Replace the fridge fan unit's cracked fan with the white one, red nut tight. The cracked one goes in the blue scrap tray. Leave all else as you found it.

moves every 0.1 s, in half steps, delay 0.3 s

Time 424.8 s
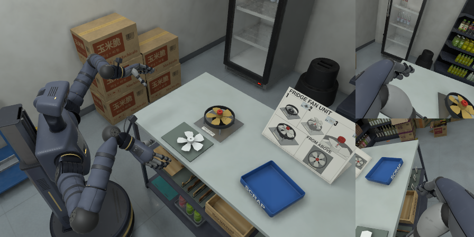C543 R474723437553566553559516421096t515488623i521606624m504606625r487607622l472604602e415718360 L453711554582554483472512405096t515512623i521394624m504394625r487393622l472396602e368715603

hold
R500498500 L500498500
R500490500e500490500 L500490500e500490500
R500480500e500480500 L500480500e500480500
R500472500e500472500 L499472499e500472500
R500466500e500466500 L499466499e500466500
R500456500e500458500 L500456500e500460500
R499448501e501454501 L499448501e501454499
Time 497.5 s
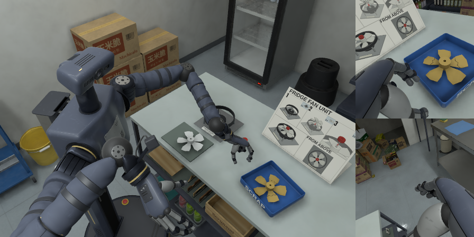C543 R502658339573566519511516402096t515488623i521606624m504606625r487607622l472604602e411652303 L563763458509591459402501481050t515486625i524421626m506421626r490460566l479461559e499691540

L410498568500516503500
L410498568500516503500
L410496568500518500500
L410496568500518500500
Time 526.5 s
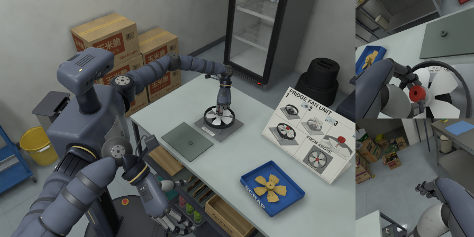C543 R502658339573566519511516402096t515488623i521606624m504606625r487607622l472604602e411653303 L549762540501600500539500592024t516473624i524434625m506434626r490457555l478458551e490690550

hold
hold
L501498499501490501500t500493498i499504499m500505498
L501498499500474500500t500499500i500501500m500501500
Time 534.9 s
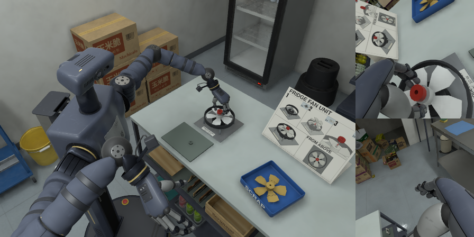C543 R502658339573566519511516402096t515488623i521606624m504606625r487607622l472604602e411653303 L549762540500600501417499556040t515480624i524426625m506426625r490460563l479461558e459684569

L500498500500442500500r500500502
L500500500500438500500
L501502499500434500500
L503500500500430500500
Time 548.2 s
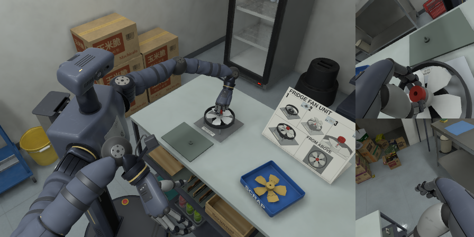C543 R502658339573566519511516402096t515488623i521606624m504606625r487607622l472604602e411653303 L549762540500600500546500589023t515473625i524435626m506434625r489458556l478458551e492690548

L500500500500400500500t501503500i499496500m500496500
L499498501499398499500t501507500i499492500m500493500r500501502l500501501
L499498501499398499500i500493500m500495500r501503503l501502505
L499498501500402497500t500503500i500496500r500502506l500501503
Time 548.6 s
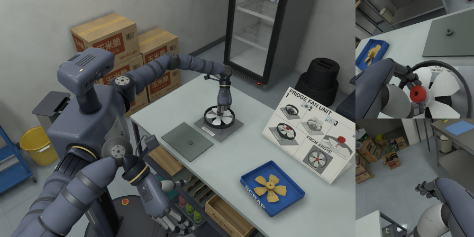C543 R502658339573566519511516402096t515488623i521606624m504606625r487607622l472604602e411653303 L550762540499600501493499600030t515476625i524432626m506431626r489458556l478458551e479687559

L500500500500416497500r500501504l501502506
L500500500499430499500r500500503
L500500500500438500500r500500502
L500500500500440500500r500500502l500500502
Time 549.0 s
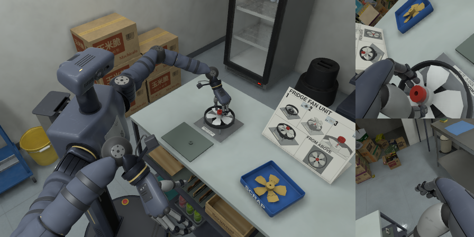C543 R502658339573566519511516402096t515488623i521606624m504606625r487607622l472604602e411653303 L550762540499600501430499571040t516481625i523425626m506426626r490460561l478460555e463685567

L499500499500442500500r500500502
L499500499500442500500r500500502
L500500500500442500500r500500502
L501500501500438500500
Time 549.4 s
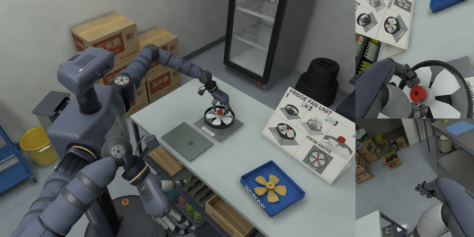C543 R502658339573566519511516402096t515488623i521606624m504606625r487607622l472604602e411653303 L550762540499600500406499534040t516481625i523426626m506426626r490460564l478461559e457684569

L501500501500434500500
L501498501501430499500
L500498500501418499500
L501500499500404500500e562500479
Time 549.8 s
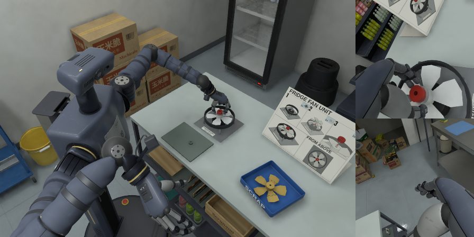C543 R502658339573566519511516402096t515488623i521606624m504606625r487607622l472604602e411653303 L549762540499600500401499489040t516481625i523426626m506426626r490460565l478461559e458684569

L501500499500398500500
L503500500500396500500e585496460
L500502500501396501500
L501498501501396501500
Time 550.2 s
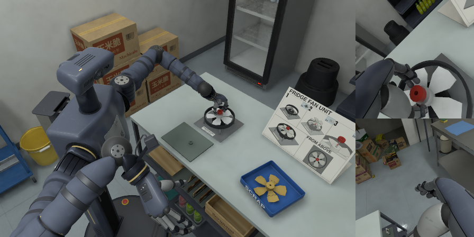C543 R502658339573566519511516402096t515488623i521606624m504606625r487607622l472604602e411652303 L550762540500600499429500430040t516481625i523426626m506426626r490460566l478461559e469685565

L499502499500396503500
L497502497500402503500
L497500497500436503500
L499500499500474503500
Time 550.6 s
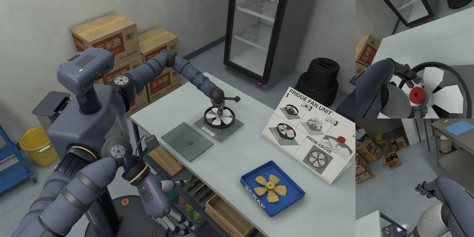C543 R502658339573566519511516402096t515488623i521606624m504606625r487607622l472604602e411653303 L550762540501600500498500400040t516481625i523426626m506426626r490460566l478461559e485686555

hold
hold
hold
hold
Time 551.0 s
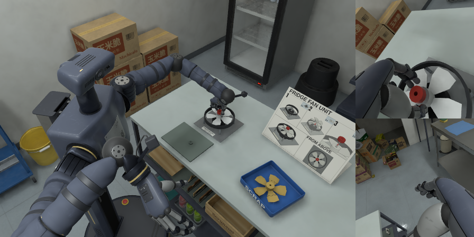C543 R502658339573566519511516402096t515488623i521606624m504606625r487607622l472604602e411653303 L550762540500600500527500404040t516481625i523426626m506426626r490460566l478461559e490687550

L501500501t499493500i500507500m500506500
L501500501500502500500
L501500501500504500500t500493500i500507500m500506500
L499500501500506500500i500507499m500506499
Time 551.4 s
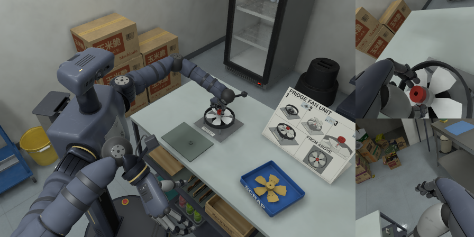C543 R502658339573566519511516402096t515488623i521606624m504606625r487607622l472604602e411653303 L550762540500600500526500404038t515480625i523427626m506427626r490460566l478461559e490687550

L499500501500508500500t500499499i500507499m500506499
L499500501500512500500i500502500m500505500
L500500500500522500500t500492498i500502499m500501499e488492511
L500498500500536500500t500486497i499504499m500502499r500499498l501500498
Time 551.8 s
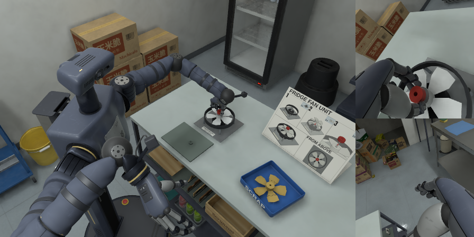C543 R502658339573566519511516402096t515488623i521606624m504606625r487607622l472604602e411653303 L550762540500600500522500402026t515476625i524435626m506434625r490460566l478461559e489687551

L500498500500566500500t500483496i499506498m500503498r500500497
L501500501500594500500t500486497l501499497
L500498503499606499500t501486497i499507498m500504498r500500497
L500498503499610499500t501485496m500505498r500500497l501500498
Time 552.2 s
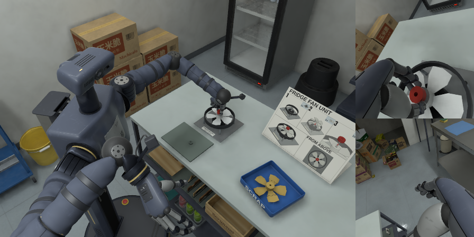C543 R502658339573566519511516402096t515488623i521606624m504606625r487607622l472604602e411653303 L550762540499600500492500400025t515474624i524435626m506435625r490460564l479461558e484686555

L500500503499610499500t501483496i499508498l500500498
L501498501500608497500r500500497l500500498
L500498503500596497500l500500498
L500500503499582499500r500499497l500499498
